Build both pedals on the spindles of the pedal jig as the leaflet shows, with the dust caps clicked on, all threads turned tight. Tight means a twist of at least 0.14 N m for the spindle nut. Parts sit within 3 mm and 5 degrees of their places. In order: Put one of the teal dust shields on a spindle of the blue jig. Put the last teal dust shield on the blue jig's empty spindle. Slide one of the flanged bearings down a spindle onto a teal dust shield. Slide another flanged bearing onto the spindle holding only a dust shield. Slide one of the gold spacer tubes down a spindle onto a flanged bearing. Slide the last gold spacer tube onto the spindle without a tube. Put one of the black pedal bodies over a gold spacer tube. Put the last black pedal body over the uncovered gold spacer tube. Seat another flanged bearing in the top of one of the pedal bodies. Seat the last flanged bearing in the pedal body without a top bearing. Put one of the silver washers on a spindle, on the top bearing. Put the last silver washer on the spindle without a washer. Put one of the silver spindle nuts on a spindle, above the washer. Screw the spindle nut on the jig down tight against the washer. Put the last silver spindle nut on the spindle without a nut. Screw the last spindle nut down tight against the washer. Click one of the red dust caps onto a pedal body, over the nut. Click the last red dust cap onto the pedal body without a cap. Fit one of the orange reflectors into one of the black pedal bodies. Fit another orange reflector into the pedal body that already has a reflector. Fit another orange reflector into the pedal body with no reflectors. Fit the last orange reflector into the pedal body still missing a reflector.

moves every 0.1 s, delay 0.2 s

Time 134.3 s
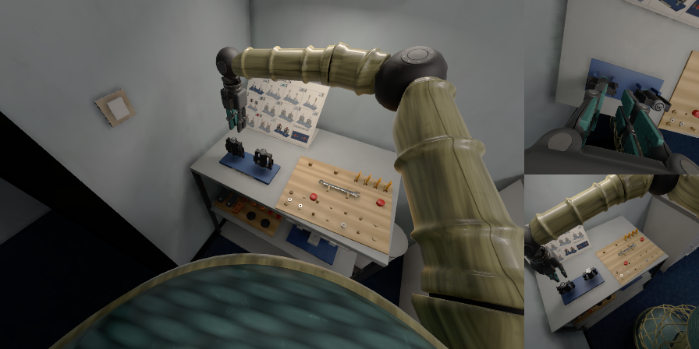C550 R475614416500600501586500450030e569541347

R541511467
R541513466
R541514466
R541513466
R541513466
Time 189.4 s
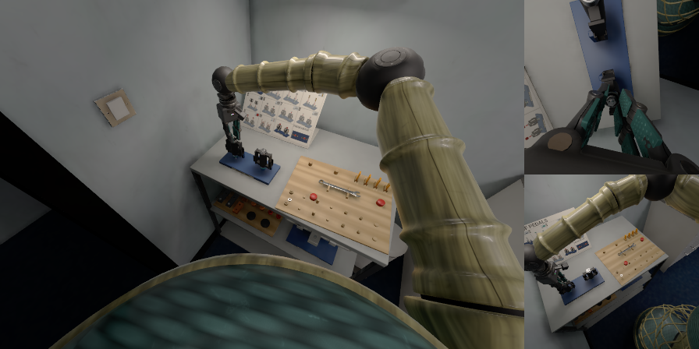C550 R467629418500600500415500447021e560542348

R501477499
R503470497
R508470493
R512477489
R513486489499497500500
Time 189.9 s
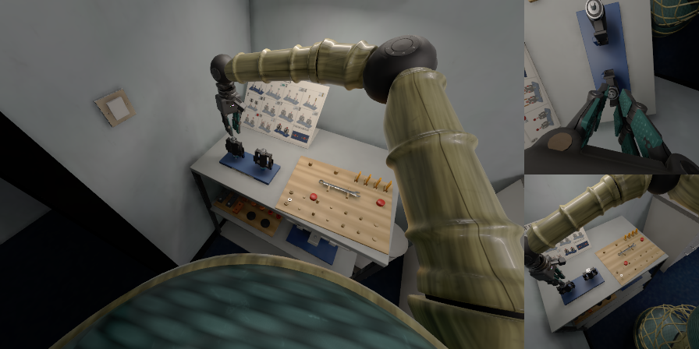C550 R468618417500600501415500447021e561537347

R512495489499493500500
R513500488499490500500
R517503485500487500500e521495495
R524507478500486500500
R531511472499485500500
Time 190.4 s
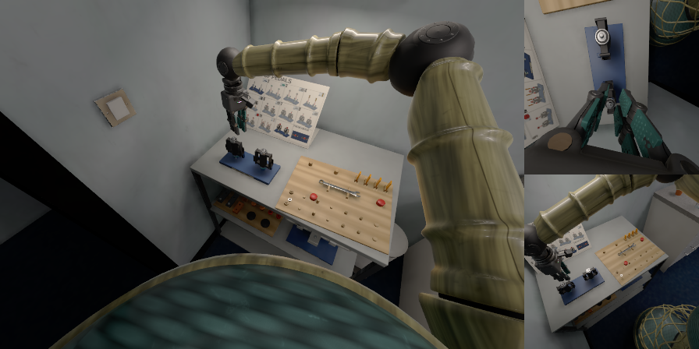C550 R475614410500600500422500437021e571531344

R535513469499483500500
R536514467499482500500
R537514466499482500500
R537513466499483500500
R537514466499482500500
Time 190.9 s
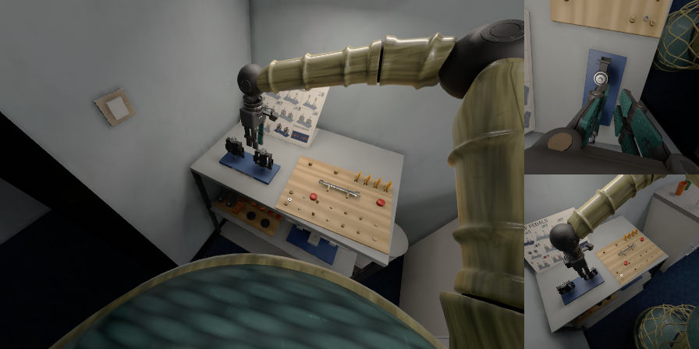C550 R493620394500600500446500416021e591530339

R537514466499482499500
R538514466499482499500
R537514467499482500500
R535514468499483500500
R533513470499485500500
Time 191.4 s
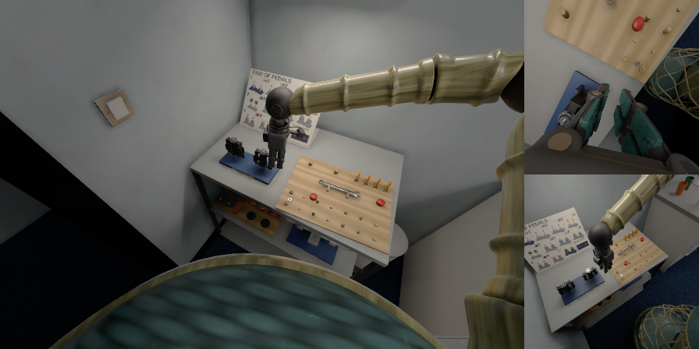C550 R515628373500600500481500402021e619532326

R526510476499487500500
R519508483499489499500
R513509489500492499500
R508512491500495500500e509510496
R506521493
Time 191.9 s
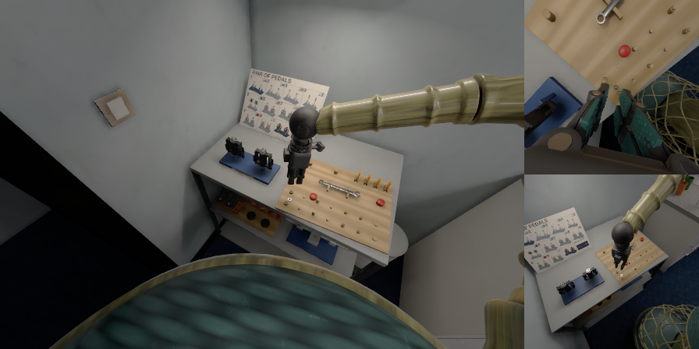C550 R528634362500600500503500400021e630535319

R505530495
R503535498
R500534499
R499525499
R500515500
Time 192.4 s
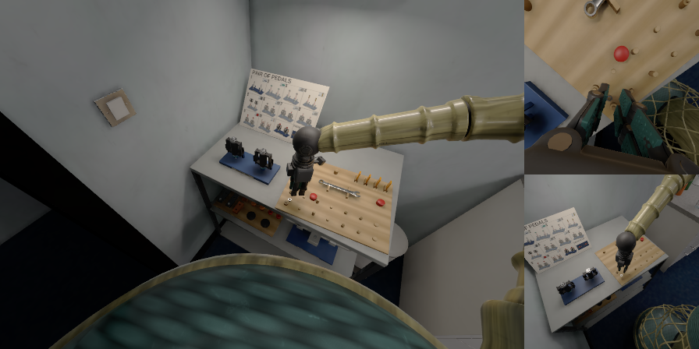C550 R531649359500600500506500400020e633542319

R500506500500500500500
R500502500
hold
hold
hold
hold
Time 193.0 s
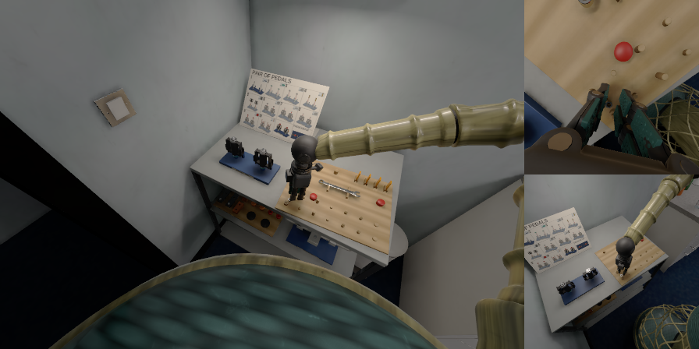C550 R531655359500600500506500400020e632546321

hold
R500504500
R501508499
R501512499e500511502
R500514500
R500512500
R499508499
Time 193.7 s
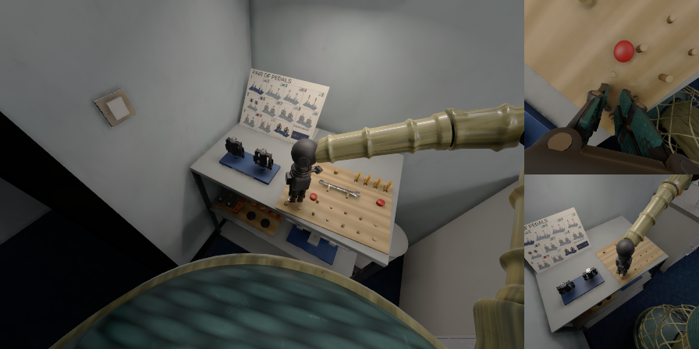C550 R531659359500600500506500400021e632549321

R499504499
hold
hold
R500501500500500500480
hold
hold
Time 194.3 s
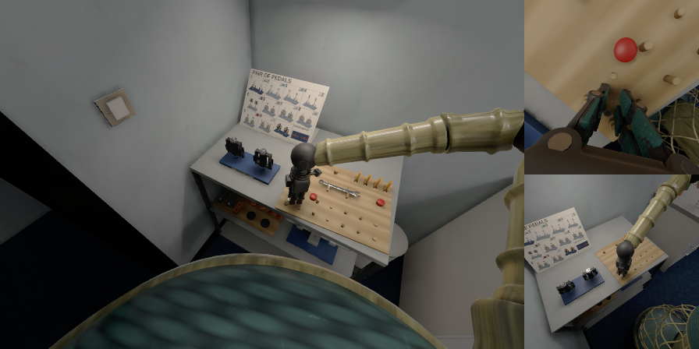C550 R531662359500600500506500400020e632551322

hold
hold
hold
R499495500
R499488500
R499476500
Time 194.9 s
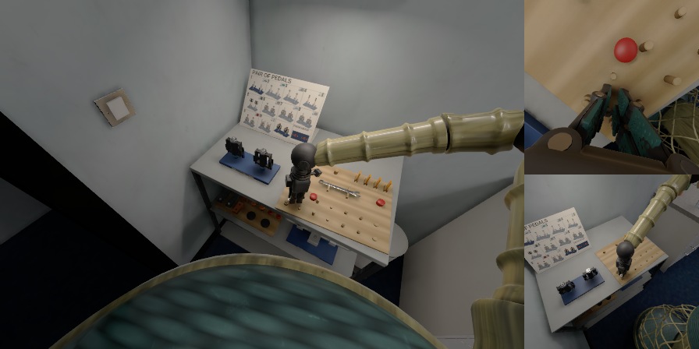C550 R531661359499600500506500400014e632551322

R499467502
R495461508
R491461513499498500500e495483499
R488467518499490499500
R486474521500481500500
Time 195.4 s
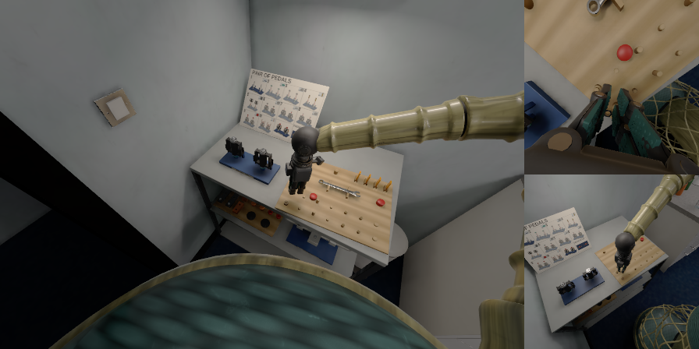C550 R529643362500600500507500400014e632541320

R481476529500476500500
R476476535500475500500
R473475538500475500500
R474475539500476500500
R474474539500476500500
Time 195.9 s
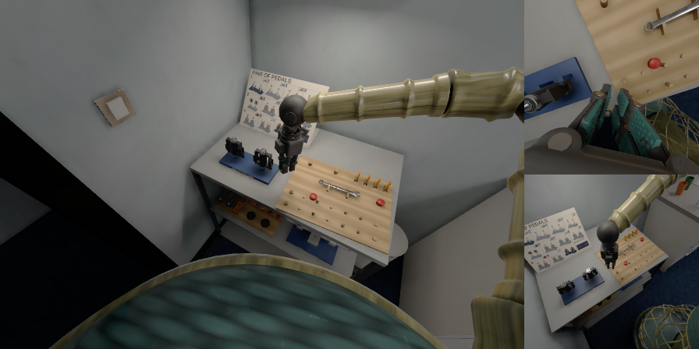C550 R518629378500600499548499412014e620537327

R475475537501476500500
R478479533501479500500
R481483527501482500500
R486489519501484501500
R491495513500487501500
